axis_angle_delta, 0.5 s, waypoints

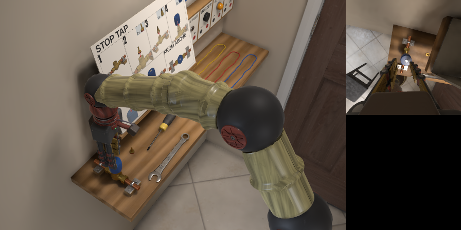R 592 -169 143, 1 -2 -100, 5 -100 2, 38. Camera 206 371 1040, 23 -63 -74, -93 -37 3

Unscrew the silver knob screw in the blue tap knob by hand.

position: 0.4 -1.2 -2.7; rotation: 0.25 0.97 -0.03 0.1; gripper: 1.7
